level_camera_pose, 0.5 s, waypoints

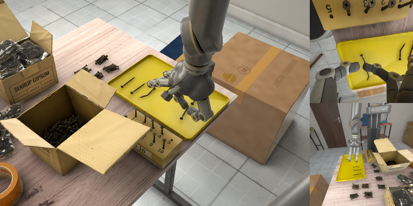R 116 700 658, 0 99 14, -63 -11 77, 6, tips 0 -16 158, 30 124 157, 0 13 160, -30 125 157. Camera 1487, 3 72 70, 100 -4 0
R529675415500599514437489577006t500500500i500500500m500500500r500500500

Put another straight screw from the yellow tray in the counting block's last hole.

R527681415491599512410487542007t500501500m500501501
